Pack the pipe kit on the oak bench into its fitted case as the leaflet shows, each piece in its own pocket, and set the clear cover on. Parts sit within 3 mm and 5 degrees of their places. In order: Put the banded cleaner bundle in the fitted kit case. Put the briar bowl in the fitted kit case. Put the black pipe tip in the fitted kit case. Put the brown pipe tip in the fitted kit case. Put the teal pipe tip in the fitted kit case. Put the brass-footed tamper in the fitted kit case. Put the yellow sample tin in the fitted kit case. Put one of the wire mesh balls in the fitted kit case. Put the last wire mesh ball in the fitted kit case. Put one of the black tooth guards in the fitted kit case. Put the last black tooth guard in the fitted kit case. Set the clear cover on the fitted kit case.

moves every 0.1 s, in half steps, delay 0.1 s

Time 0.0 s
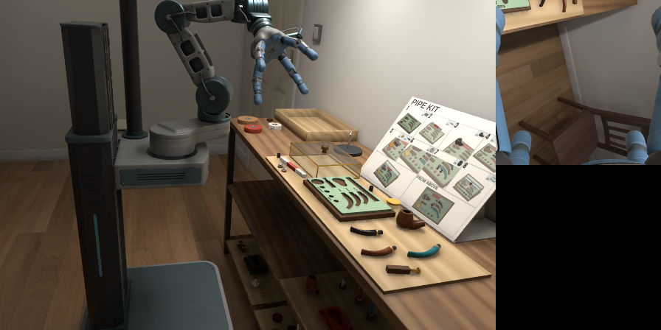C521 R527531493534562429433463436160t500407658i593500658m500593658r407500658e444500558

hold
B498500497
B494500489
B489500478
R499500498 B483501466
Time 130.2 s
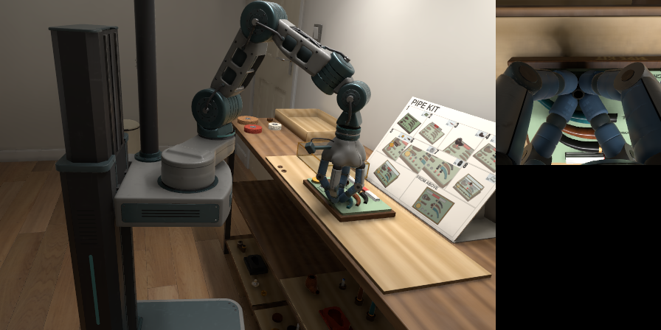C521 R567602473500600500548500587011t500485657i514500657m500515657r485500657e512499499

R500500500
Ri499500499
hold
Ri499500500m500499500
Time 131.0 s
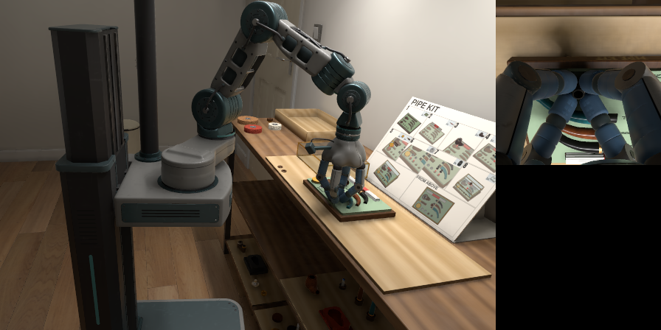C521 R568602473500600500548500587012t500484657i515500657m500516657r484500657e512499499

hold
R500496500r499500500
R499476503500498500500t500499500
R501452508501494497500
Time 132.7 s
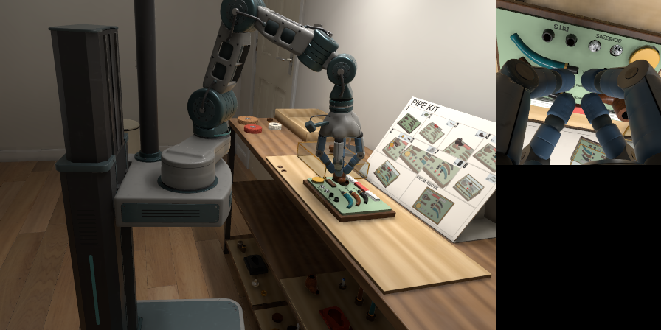C521 R570587485513599501529496596017t500482658i518500658m500518658r482500658e499494507

Rt500449505i577500498m500558504r418500495
Rt500447499i587500478m500561497r419500484
Rt500457492m500545492r437500475
Rm500524493
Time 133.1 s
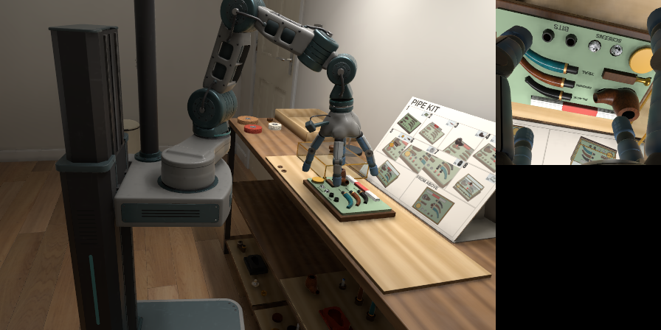C521 R570587485513599501529496596135t500424663i602500654m500578663r400500655e499494507

Rt500489496i512500490r484500488
Ri506500494r493500493
R501500502t500506500m500495500
R503500516501498497500t500512500m500488500
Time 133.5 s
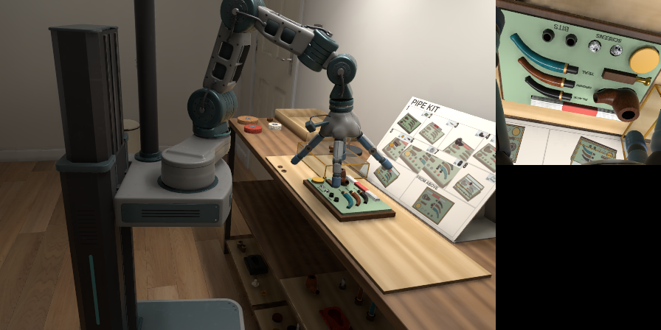C521 R570587485513599501529496596160t500407657i623500639m500593657r377500639e499494507

R505500535502496495500t500512500m500488500
R506500548501494488500t500511500m500489500
R507500554503494481500t500511500m500489500
R506500558506492475500t500511500m500489500
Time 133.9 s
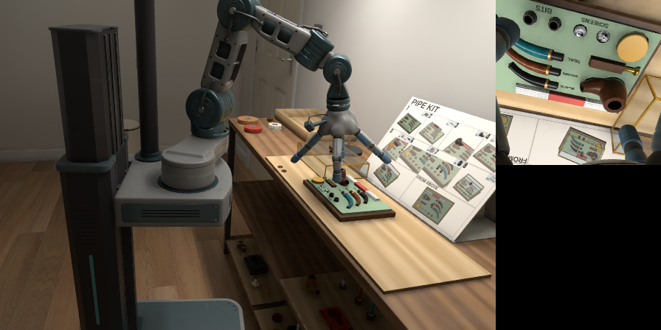C521 R571587493519598502525493596137t500422658i624500638m500578658r376500638e496494509

R506500563507490471500t500511500m500489500
R509500564507488466500t500511500m500489500
R506500563506488464500t500511500m500489500
R506502558506488464500t500511500m500489500
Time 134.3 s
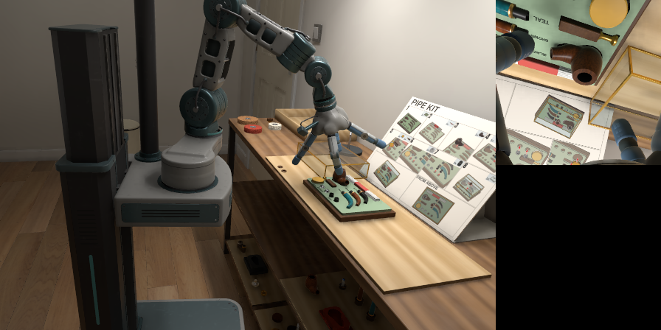C521 R573587507540591509515484597109t500437658i624500638m500565658r376500638e487492512

R506500558505490467500t500511500m500489500
R508500558498490481500t500512500m500488500
R507500556491490495500t500512500m500488500
R509500555490492502500t500513500m500488500
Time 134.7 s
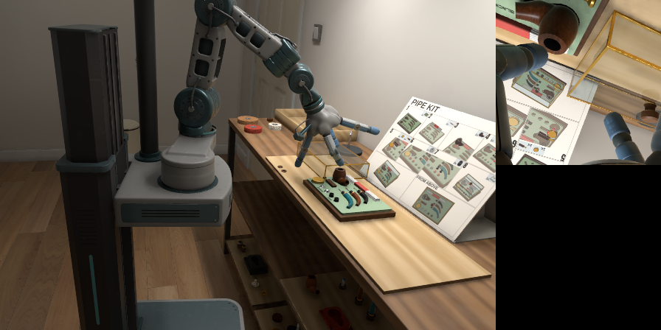C521 R575587519555583513504482598081t500451658i624500638m500552658r376500638e481492514

R510500552491492504500t500513500m500487500
R509498551491492509500t500513500m500487500
R510498546489494514500t500513500m500487500
R509498544489494514500t500506499m500487499
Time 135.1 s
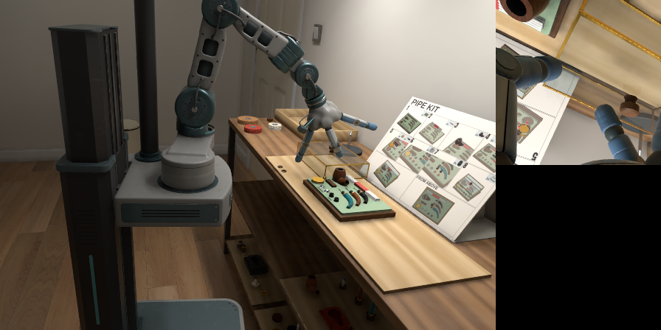C521 R577587530550586510499489599049t500468658i624500638m500536658r376500638e483493516

R508500542489494514500t500505499m500493499
R507500541490494513500t500502499m500498499
R507500536494496511500t500502500i499500501m500499500r501500501e523514518
R507500530496496506500i500500499m500498500r500500499
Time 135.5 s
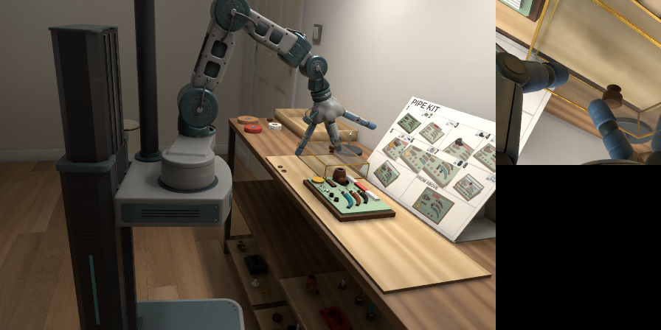C521 R578587539540591505496496600035t500474657i624500638m500528657r376500638e489494520

R504500524497498503500i499500501m500498500r501500501
R503500523496498502500i498500502r502500502
R503500521498498501500t500501500i500500501m500499500r500500501
R503500521498496501500i498500501r502500501
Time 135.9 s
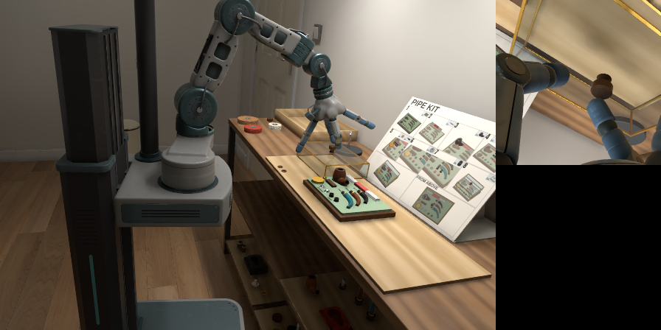C521 R579587544538593503494499600032t500475657i623500639m500526657r377500639e492496523

R505500520t500499500i502500498r498500498
R504500514t500499500i502500498r498500498
R501500508
R500502504
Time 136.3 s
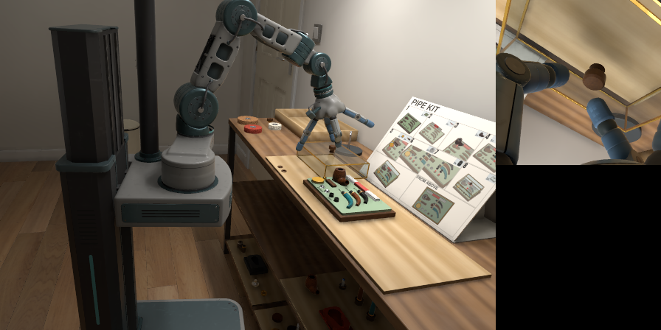C521 R580587548537593503493499600032t500475657i624500638m500526657r376500638e493497525

R502504505498498501500
hold
R502502504
R500502504
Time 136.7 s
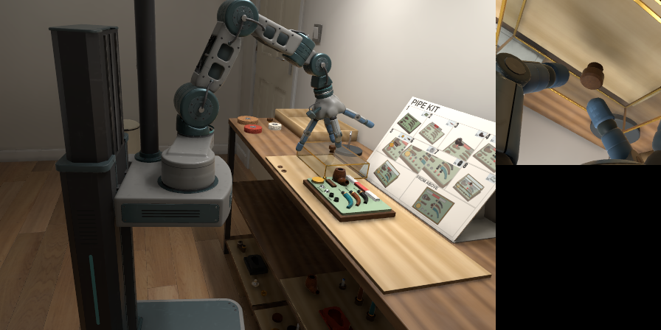C521 R580588549537593503492500600032t500475657i624500638m500526657r376500638e494497526

hold
R499500503
R501500502
R502502504
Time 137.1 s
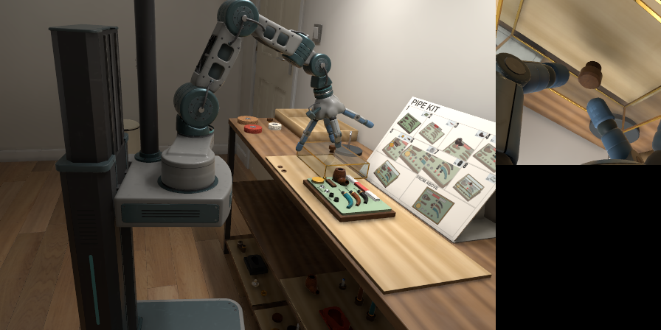C521 R580588550537593503492500600032t500475657i624500638m500526657r376500638e494498526

hold
R501500502
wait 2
R500502500
hold
